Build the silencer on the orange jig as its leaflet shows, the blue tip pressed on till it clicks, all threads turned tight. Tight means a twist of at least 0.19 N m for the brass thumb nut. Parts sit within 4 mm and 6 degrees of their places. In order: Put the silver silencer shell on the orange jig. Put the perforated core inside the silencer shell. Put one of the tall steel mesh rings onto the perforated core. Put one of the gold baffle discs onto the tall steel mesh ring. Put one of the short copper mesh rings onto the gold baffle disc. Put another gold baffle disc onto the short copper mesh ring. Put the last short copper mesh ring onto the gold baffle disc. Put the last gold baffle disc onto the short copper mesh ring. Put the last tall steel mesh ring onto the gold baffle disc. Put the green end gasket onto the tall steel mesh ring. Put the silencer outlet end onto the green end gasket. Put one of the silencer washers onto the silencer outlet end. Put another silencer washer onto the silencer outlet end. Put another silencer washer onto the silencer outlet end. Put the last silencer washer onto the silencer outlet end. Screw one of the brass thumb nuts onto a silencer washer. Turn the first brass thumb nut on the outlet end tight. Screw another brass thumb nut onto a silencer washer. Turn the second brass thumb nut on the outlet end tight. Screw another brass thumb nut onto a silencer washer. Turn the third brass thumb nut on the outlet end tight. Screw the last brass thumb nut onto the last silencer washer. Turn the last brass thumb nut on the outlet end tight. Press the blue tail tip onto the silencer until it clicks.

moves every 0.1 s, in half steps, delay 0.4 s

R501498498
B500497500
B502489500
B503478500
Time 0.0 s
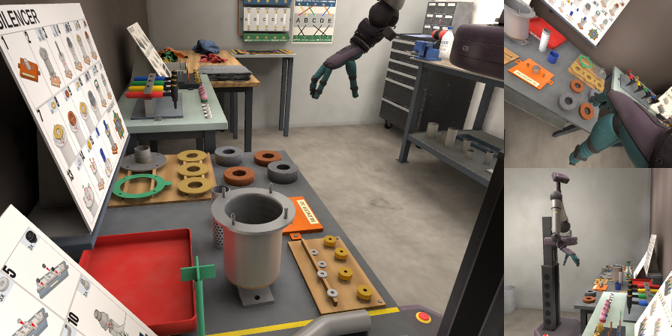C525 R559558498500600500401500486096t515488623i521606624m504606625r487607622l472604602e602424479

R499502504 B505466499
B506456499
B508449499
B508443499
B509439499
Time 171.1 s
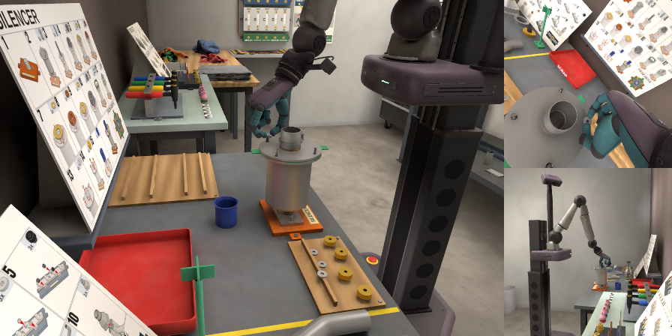C525 R509571441500600500414500449004t518533607i518558608m506545562r490543556l478541550e552435472

hold
hold
hold
hold
hold
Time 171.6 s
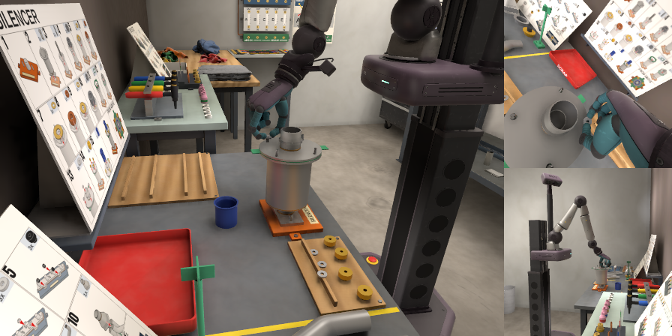C525 R509572441500600500414500449004t518533607i518558608m506545562r490543556l478541550e551435471

hold
Rt500503498i501497499
Rt501500500i500499500
Rt500498500i500502500
Rt500495501i499504500
Rt499491500i499510499m500499503r500499502l500499501
R503498503t499494500i499509500m500499507r500498505l501498505
Ri499506500m500499509r500499504l501499504
R502498501i500501500r500498506l501498504
Rm500500505r500499505l500499504
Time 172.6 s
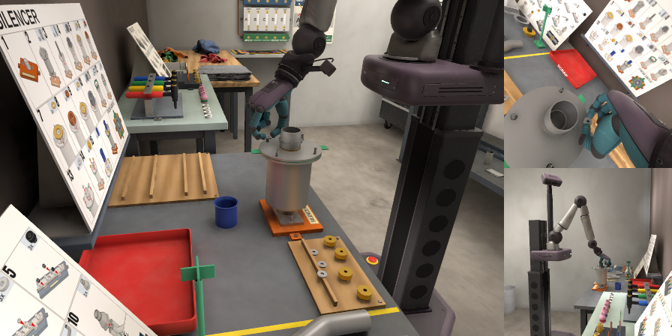C525 R509572441500600500414500449007t518531607i518561608m506545562r490543556l478541550e551435471

hold
R501490502r500500502l500501503
R501474502m500500501r500500502l501500502
R504446499l501500501
R506414492
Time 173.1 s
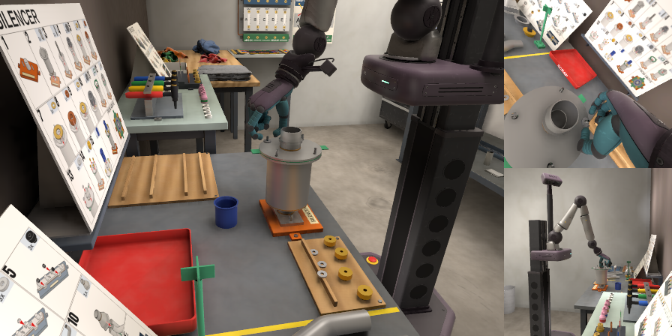C525 R509572441500600500414500449016t517525607i517569608m506543572r490541563l479539556e551435471

R517410466500498500500
R531434427500496500500
R541470390500494500500
R546500372500492500500
R549528373
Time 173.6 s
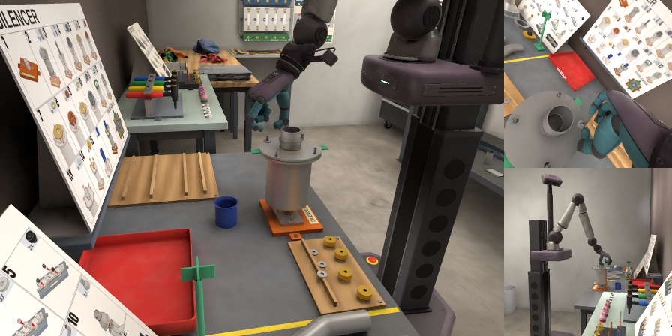C525 R509564440500600500414500449016t517525607i517569608m506543574r490541566l479539559e558430474

R547554382500494500500
R544578393500494500500
R540594401500494500500
R536602408498494501500
R535606413
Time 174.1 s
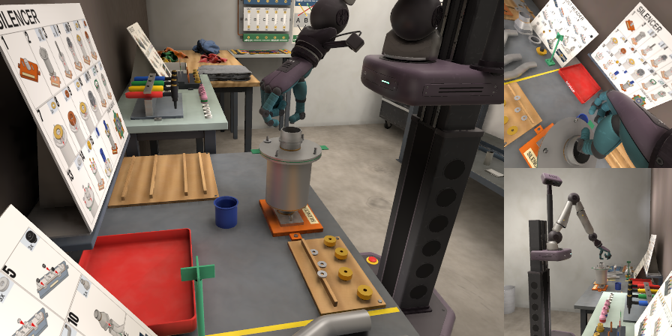C525 R517558420500600500416500445016t517525607i517569608m506543574r490541566l479539559e571428460

R536610415498496501500
R536610415498496501500
R534608417500494500500
R533606420
R530592431499496502500
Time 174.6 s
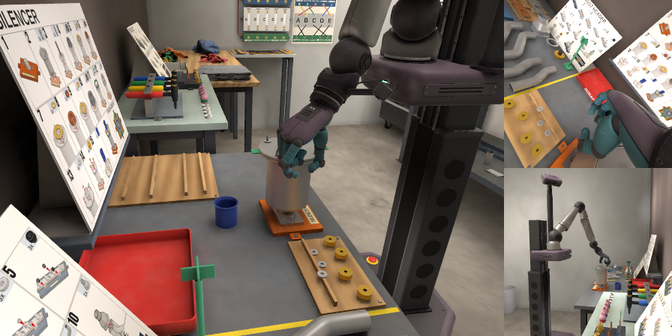C525 R524577398500600500418501442016t517525607i517569608m506543574r490541566l479539559e570443436

R524570445
R515544466498498501500
hold
hold
hold
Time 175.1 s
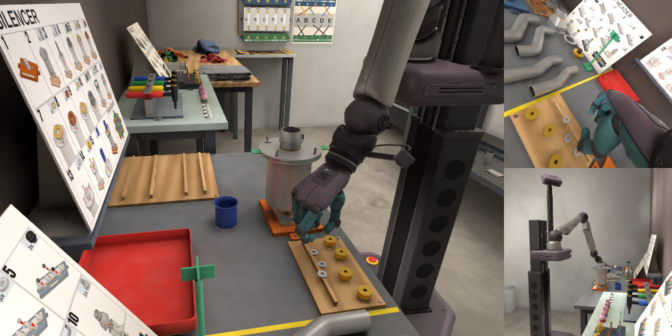C525 R531600381501600501420501440016t517525607i517569608m506543574r490541566l479539559e572464417

hold
hold
hold
hold
hold
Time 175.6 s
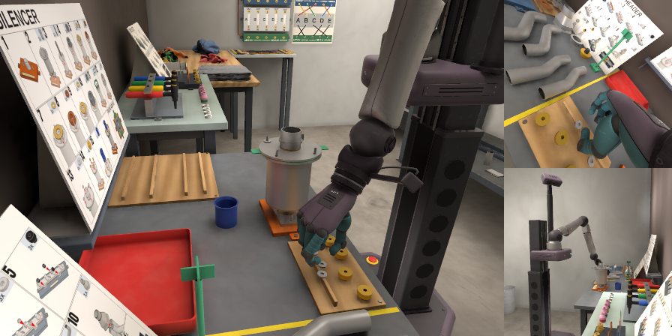C525 R533605376500600500421500439016t517525607i517569608m506543574r490541566l479539559e573470413

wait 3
R501498502
hold
hold
R499510502
R499524502
R499540502
R500544500
R502542501
R502532501
R502518501
hold
hold
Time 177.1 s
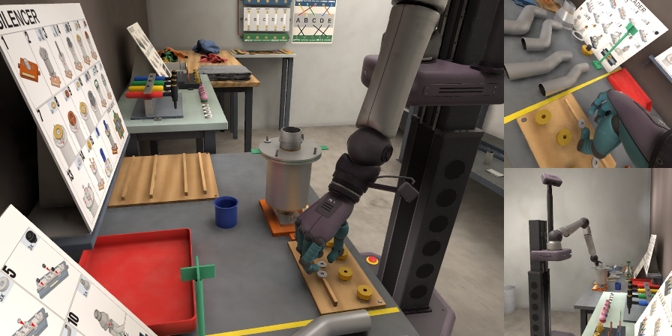C525 R533611377501600500421500439016t517525607i517569608m506543574r490541566l479539559e572475412

hold
Rt500505499i500495500
hold
Ri500495500
Ri501495500
Rt501501500i501495500
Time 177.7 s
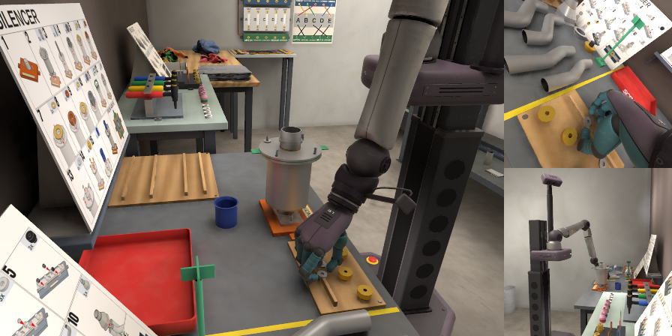C525 R533615376501600500421500439016t517525607i517569608m506543574r490541566l479539559e571479411

Rt501502500i501495500
Rt500503500i500495500
Rt500504500i500495500
Rt500501499i500499499
Rt501503498i501497497m500500497r500500497l500501498
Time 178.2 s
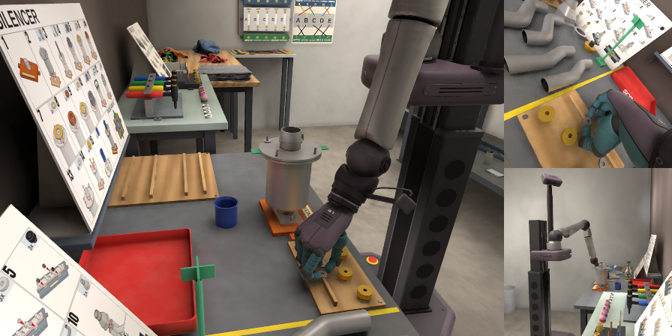C525 R533615376500600500421500439007t517530606i518561608m506543574r490541566l479539559e571479411

Rl501500497
Rt500504498i501495498m500500497r500500497l501500497
Rm500500497r500500497l500500498
Rm500500497r500500497l500500498
hold
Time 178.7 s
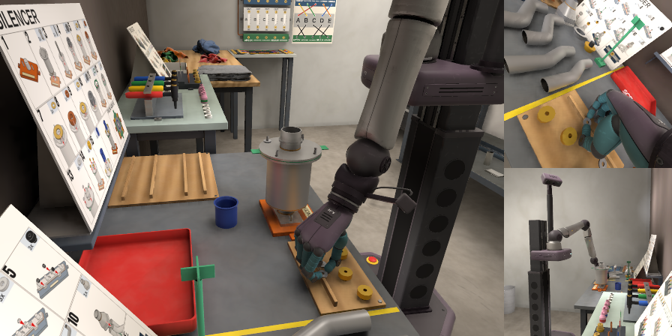C525 R533615376500600500421500439005t518531606i518559608m506543574r490541566l479539559e571479411

Rm500500497r500500497l501501498
hold
R501492504t500505497i501492496m500500497r500501498l500501498
R500478506t500506497m500500497r500501498
R492454517501506502500l500501498
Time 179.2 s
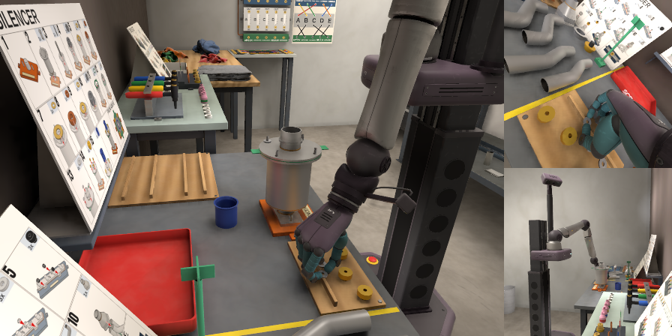C525 R533615376500600500421500439004t518532607i518559608m506543568r490540561l479539555e571478411

R485426536501514502500m500501498r499501498
R478404554500520500500l500501499
R472394569500526500500m500501499
R465390579500530500500r500501499
R464392583500532500500
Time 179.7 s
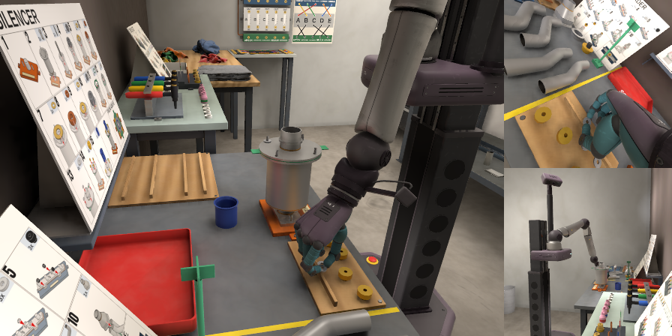C525 R532611378500600500420500440004t518532607i518559608m506544564r490541557l479541552e571476412

R464392583500532500500
R464392585500532500500
R464392585500534500500
R463396588500534500500
R460404591502536499500
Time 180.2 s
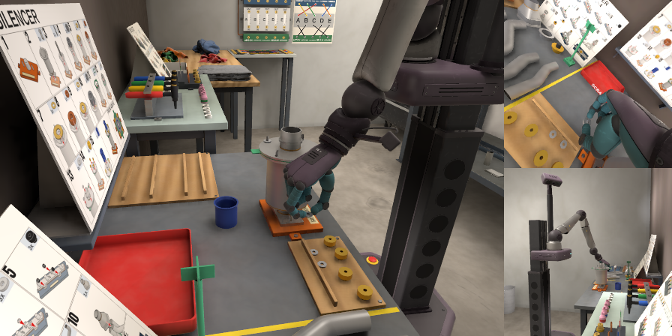C525 R525589392500600500410500457005t518532607i518559608m506545563r490543556l478542551e576457420

R457416596502536499500
R464442585500532500500
R475476564500524500500
R485502540500516500500
hold
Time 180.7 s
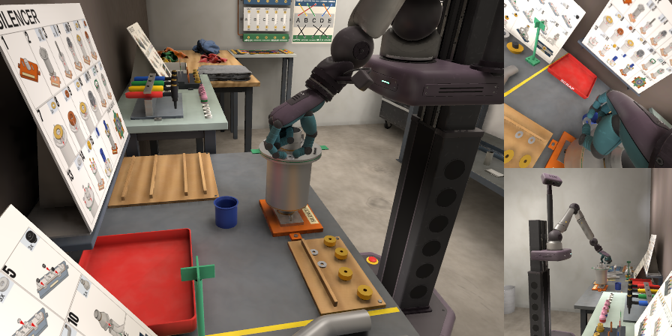C525 R517568410500600500402500480005t518532607i518559608m506545563r490543556l478542551e587442429

hold
hold
hold
hold
hold
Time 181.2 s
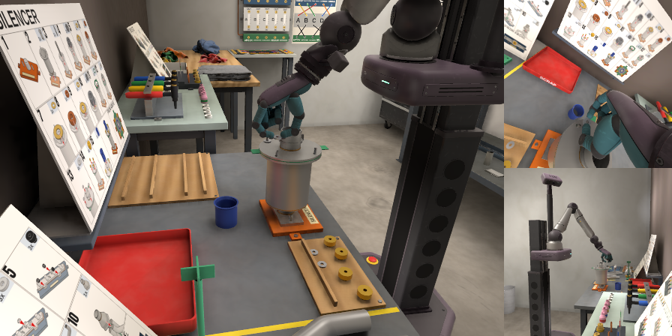C525 R512564420500600500400500495005t518532607i518559608m506545563r490543556l478542551e592441430

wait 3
R502508501
R502518501
R502524501
R501524502
R501520502
R501516502
R502512501
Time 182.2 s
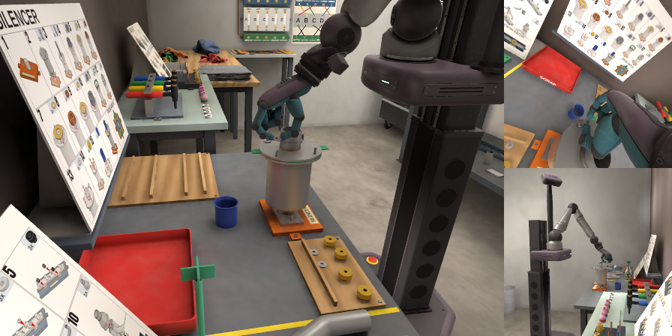C525 R512565420500600500400500495005t518532607i518559608m506545563r490543556l478542551e591442429

R501508502
R502508501t499506496i501493497
R501506504
R501506504
R501506504
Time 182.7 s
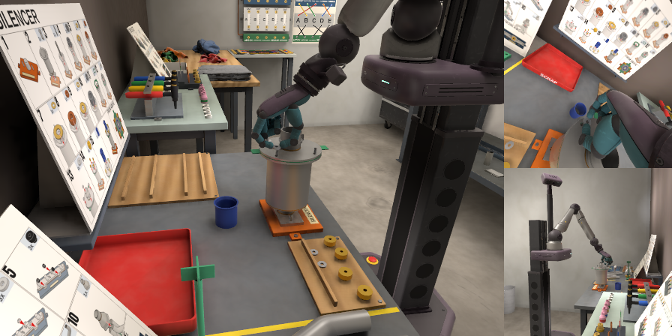C525 R512570420500600500400500495005t518532607i518559608m506545563r490543556l478542551e586443429

hold
hold
R501492504
R501478504
R501464504
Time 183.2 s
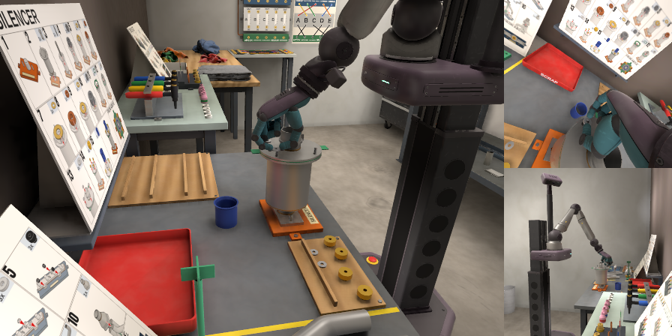C525 R512570420500600500400500495005t518532606i518560609m506545563r490543556l478542551e585443429

R502456501
R502468501
R502482501
hold
hold
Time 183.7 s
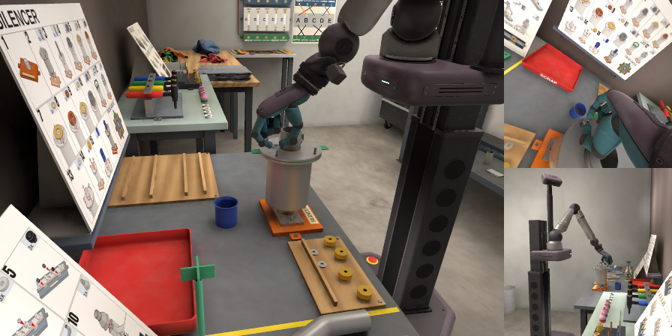C525 R512568420500600500400500495005t517533606i518560609m506545563r490543556l478542551e587442429

hold
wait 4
R502508501
R504518501
R504524501
R502524501
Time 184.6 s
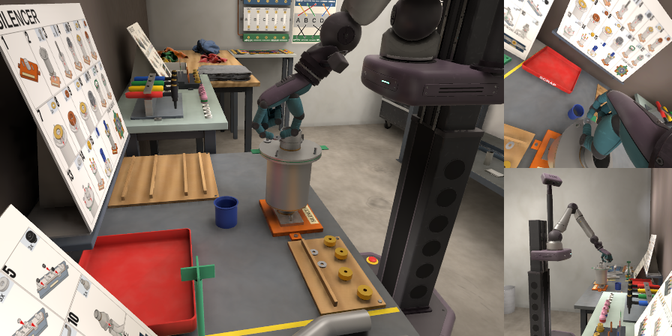C525 R512564420500600500400500495005t517533606i518560609m506545563r490543556l478542551e592441429

R501520502i502491495
R501516504
R503512503
R501508504
R502506501
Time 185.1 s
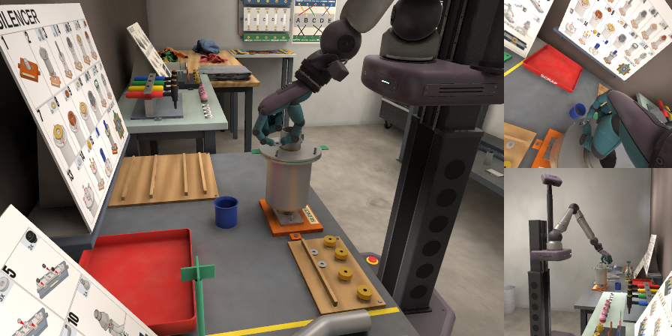C525 R512568420500600500400500495005t517533606i518560609m506545563r490543556l478542551e589442429

R501506502
R501506502
R501506502
hold
hold
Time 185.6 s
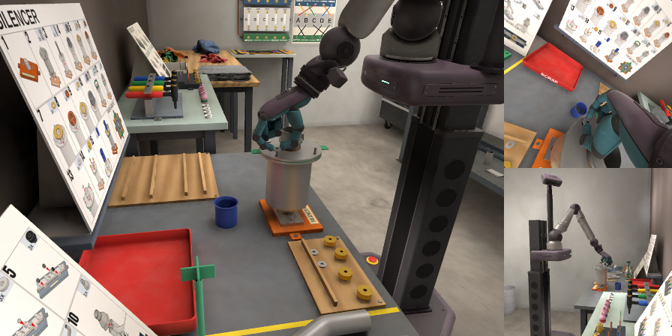C525 R513570420500600500400500495005t517533606i518560609m506545563r490543556l478542551e586443428

hold
Rt501504498i501494497
Rt500501499i500498499
Rt500499500i500501500
Rt500497500i500503500
Rt500494500i500506500
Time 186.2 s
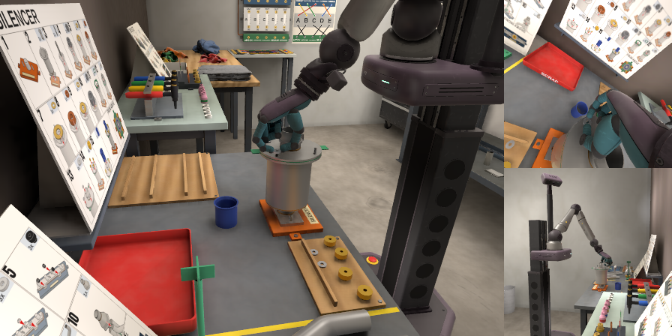C525 R513571420500600500400500495005t517533606i519560609m506545563r490543556l478542551e584444428

Rt500494500i499509500m500499505r500500503l500499501
Ri499506499m500498507r500499504l501498505
Rm500498508r500498507l500499504
Rm500500506r500499504l500499503
Rm500501504r500501503l500500502
